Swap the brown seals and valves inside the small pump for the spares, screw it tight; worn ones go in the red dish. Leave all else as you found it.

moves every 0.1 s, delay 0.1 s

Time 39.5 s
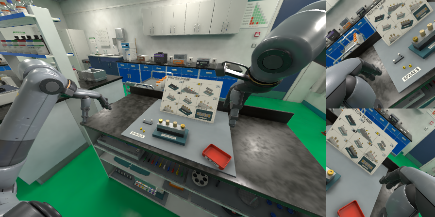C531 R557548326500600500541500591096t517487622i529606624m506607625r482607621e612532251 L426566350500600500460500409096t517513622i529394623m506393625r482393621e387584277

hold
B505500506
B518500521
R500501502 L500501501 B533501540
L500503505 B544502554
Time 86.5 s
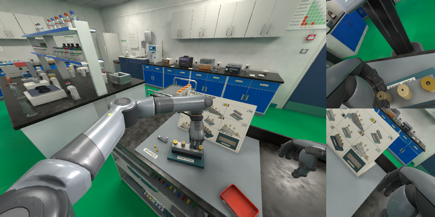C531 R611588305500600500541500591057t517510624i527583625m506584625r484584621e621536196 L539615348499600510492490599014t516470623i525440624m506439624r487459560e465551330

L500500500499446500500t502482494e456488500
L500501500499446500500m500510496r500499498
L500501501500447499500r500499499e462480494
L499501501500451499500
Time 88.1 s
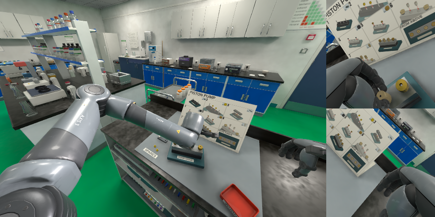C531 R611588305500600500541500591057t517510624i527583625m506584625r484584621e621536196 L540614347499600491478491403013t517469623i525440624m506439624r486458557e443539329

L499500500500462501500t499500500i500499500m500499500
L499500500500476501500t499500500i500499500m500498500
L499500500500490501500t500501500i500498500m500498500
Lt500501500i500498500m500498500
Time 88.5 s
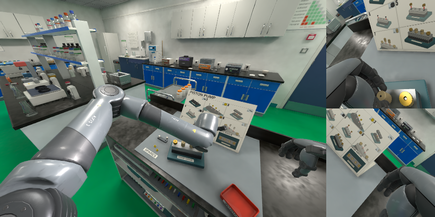C531 R611587305500600500541500591057t517510624i527583625m506584625r484584621e621536196 L540614348503600491526491404017t516471623i525438624m506438624r486458557e455540330

Lt500503499i500497500m500496500
Lt500503499i500497500
L500500500500503500500
L500500500500515500500t500500501i500497500m500498500r500501504
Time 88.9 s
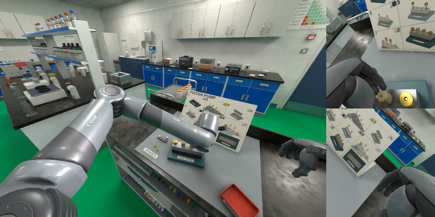C531 R611587305500600500541500591057t517510624i527583625m506584625r484584621e621536196 L540614348502600492526491404024t516474623i525435624m506434624r486458557e456540330

L500500499500529500500r500501505
L499500499501541499500t501500501r500501505e469496498
L499500499500549499500r500501505
L499499499500553500500r500501505e466496494
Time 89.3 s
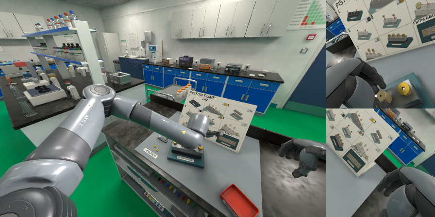C531 R611588305500600500541500591057t517510624i527583625m506584625r484584621e621537196 L540615347498600492478491403026t517474624i525432624m506432624r487459562e448540330

L499499499501553500500
L500499499500549499500e480494494
L500499500500545499500e491488495
L500498500500542499500
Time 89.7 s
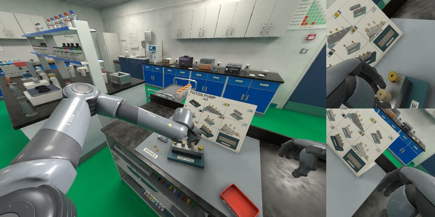C531 R611588305500600500541500591057t517510624i527583625m506584625r484584621e621536196 L540615347492600495417491445026t517475624i525432624m506432624r487460566e436538327

L500498500500540499500
L500499500501538499500
L500500500501540500500e504524506
L499501499500543501500e506539508
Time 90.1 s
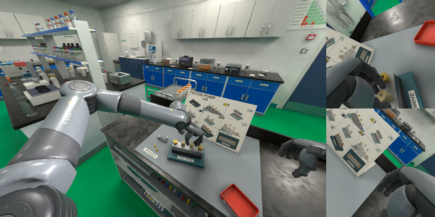C531 R611588305500600500541500591057t517510624i527583625m506584625r484584621e621536196 L539614347492600500400492495026t517475624i525432624m506432624r487460566e436536327

L498501498500546501500
L499500499500550500500
L501499499500553500500
L501499499501553501500e544510505
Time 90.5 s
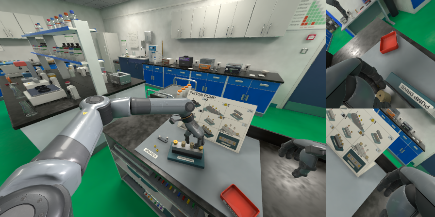C531 R611588305500600500541500591057t517510624i527583625m506584625r484584621e622536196 L539614347494600506427492568026t517475624i525432624m506432624r487460566e443550330

L500500500501554501500
L499500501501554501500e547501498
L499502501501553501500t500495500i500504500m500505500e545497495
L499502501502554501500
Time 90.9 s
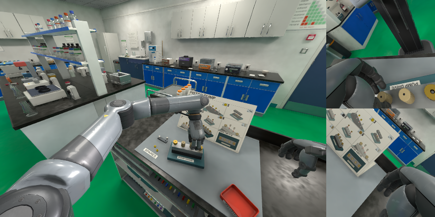C531 R611588305500600500541500591057t517510624i527583625m506584625r484584621e621536196 L539614347501600508498492600026t517474624i525432624m506432624r487460566e461553331

L499502502502549501500t500495500i500504500m500505500
L499501502502539501500t499500500i500505500m500505500e522493495
L499500501502527501500t499501500m500505500e514487496
L499499501502514501500i500505500m500501500
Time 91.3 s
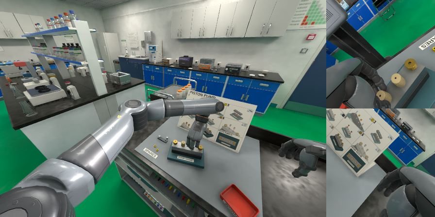C531 R611588305500600500541500591057t517510624i527583625m506584625r484584621e621536196 L540615348506600506560491580017t517472624i525438625m506439625r487460566e474552328

Lt501492498i500502499m500501499
Lt501485496i500505498m500505497r500500497
Lt501482495i499507497m500507497
Lt501487497i500506498m500506498r500500497
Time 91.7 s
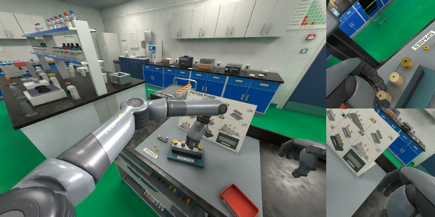C531 R611588305500600500541500591057t517510624i527583625m506584625r484584621e621536196 L539615348506600506565491575014t517470623i525439625m506440624r487460565e476550328

L499499500500498500500t502485496i499507498m500507497r500500497
L499500500500487500500m500508497r500500497
L500500499500472500500i499508497r500500497e490498503
L500500499500459500500t502484495m500508496r500500497
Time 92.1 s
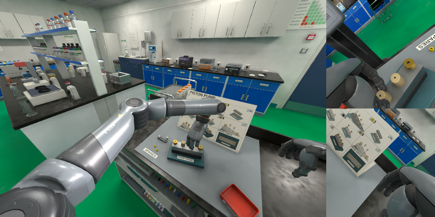C531 R611588305500600500541500591057t517510624i527583625m506584625r484584621e621536196 L539615348505600507559491580014t516469624i525439624m506440624r487460561e475551328

L500500499500451500500t502483494m500509496
L500499499499448499500m500508496r500499498e462496506
L500500499499447499500
L500500499499446499500e456489502
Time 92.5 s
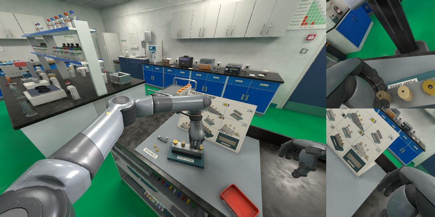C531 R611588305500600500541500591057t517510624i527583625m506584625r484584621e621536196 L539615347499600509484491598013t516469623i525439624m506440624r487459558e464550330

L500500499499447499500t503483495r500499499
L499500500499446500500
L499501500500447500500e465477493
L499501500500452499500
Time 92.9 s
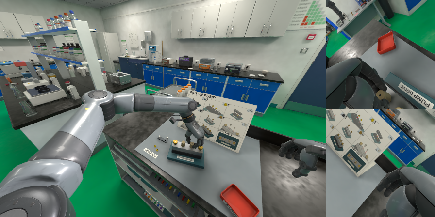C531 R611588305500600500541500591057t517510624i527583625m506584625r484584621e621536196 L540615347492600505418491556013t516469623i525439624m506439624r487458557e446544330

L500501500500458499500e486469491
L500501501499461499500
L500501501499464499500
L499501500500467500500
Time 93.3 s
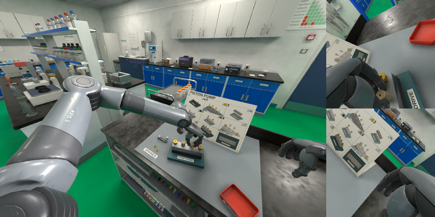C531 R611588305500600500541500591057t517510624i527583625m506584625r484584621e621536196 L540616347491600500400491503013t517469623i525439624m506439624r487458557e439532327

L499502499499467500500e492507500
L499503500499460500500e489526505
L498502501499452500500
L499502501500449500500
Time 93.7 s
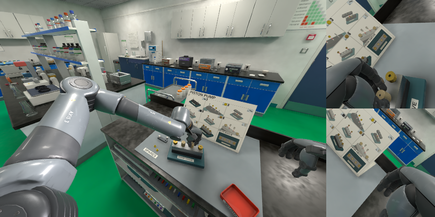C531 R611587305500600500541500591057t517510624i527583625m506584625r484584621e621536196 L540615347493600495418491443013t517469623i525439624m506439624r487458557e437533326

L500501500500447501500
L500500501499446501500e532503506
L500498501499448500500
L500497500500456501500
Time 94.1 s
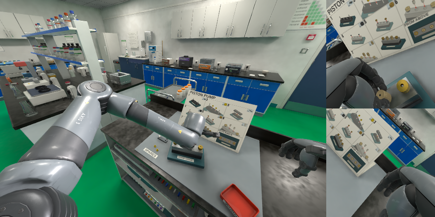C531 R611588305500600500541500591057t517510624i527583625m506584625r484584621e621536196 L540615348500600491484491402013t517469623i525439624m506440624r487458557e445537329

L500496500500466501500e528499500
L500497500500480501500e518497499
hold
hold
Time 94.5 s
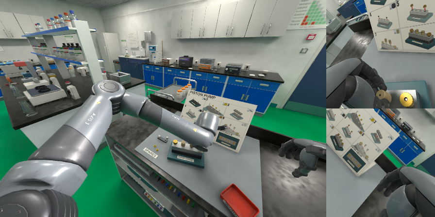C531 R611587305500600500541500591057t517510624i527583625m506584625r484584621e621536196 L540614348503600492526492404013t517469623i525439624m506440624r487458557e456536329

L499499499500500500500
hold
hold
L501494500
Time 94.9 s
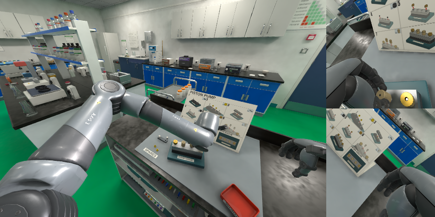C531 R611587305500600500541500591057t517510624i527583625m506584625r484584621e621536196 L540613348503600492526492404013t517469623i525439624m506440624r487458557e456536329

L500488500
L500482500500502500500
L501480502500505500500
L504484511500511500500
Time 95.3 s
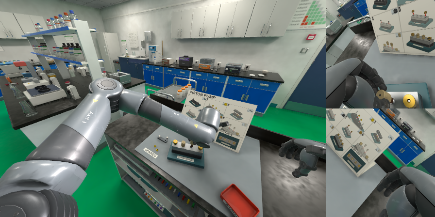C531 R611587305500600500541500591057t517510624i527583625m506584625r484584621e621536196 L540608348502600492524492403013t517469623i525439624m506440624r487458557e455534329

L508490522500519500500
L513501535500524500500
L516513544500526500500e501511503
L515527543500527500500e505517504
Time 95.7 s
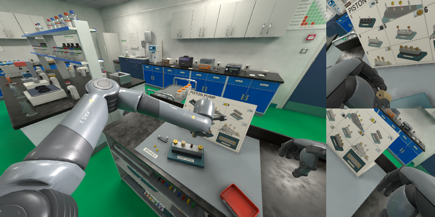C531 R611587305500600500541500591057t517510624i527583625m506584625r484584621e621536196 L545606359499600491495491401013t517469623i525439624m506440624r487458557e453535329

L513538537501528499500e505522504
L510546526501528499500
L506548517501527499500
L502540509501523499500
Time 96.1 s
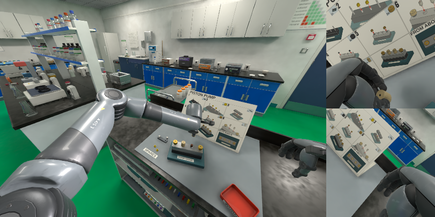C531 R611588305500600500541500591057t517510624i527583625m506584625r484584621e621536196 L551622373495600491455490411013t517469623i525439624m506440624r487458557e456544331

L500531503501518499500
L500521500501510499500
L500513500501504500500t501487496i499508498m500507497r500499500
L500507500500501500500t500495499i500503499m500503499
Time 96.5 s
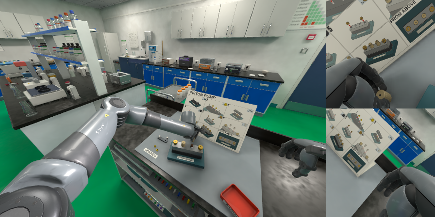C531 R611588305500600500541500591057t517510624i527583625m506584625r484584621e621536196 L551634375495600493436492423013t517469623i525439624m506440624r487458557e456552331

L500504500t500501500i500499500m500499500r500501500
Lt500501500r500501500
Lt500501500i500498500m500498500
Lt500502500i500497500m500497500
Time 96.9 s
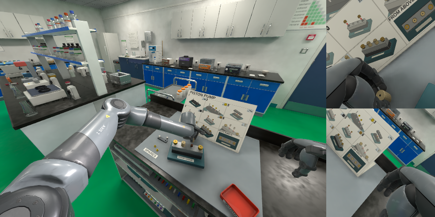C531 R611588305500600500541500591057t517510624i527583625m506584625r484584621e621536196 L551635375495600493436491424017t517471623i525437624m506438624r487458557e456553331

Lt500504500i501494500m500494500r500500501
Lt500504500m500494500r500501505
L500495500t500499500i500501500m500500501r500502506
Re500500500 L500487500r500501506e499489500
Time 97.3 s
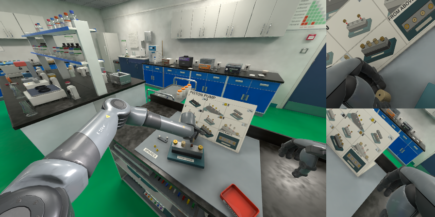C531 R611588305500600500541500591057t517510624i527583625m506584625r484584621e621536196 L551636375494600493436491424026t517475624i525432624m506432624r487459560e456553331

L499474498501500499500r500500505
L497460493501501499500
L494453484502501498500r500500502
L489453471503502497500e468471494
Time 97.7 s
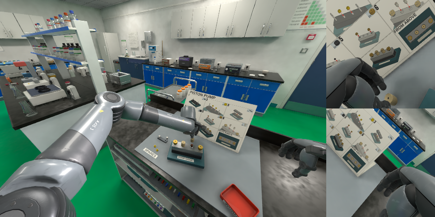C531 R611588305500600500541500591057t517510624i527583625m506584625r484584621e621536196 L550622373496600495435494424021t517472624i525435624m506435625r487459566e453547331

L483461460504503497500
L480472454504503497500
L481486456504503496500
L484498464503503497500
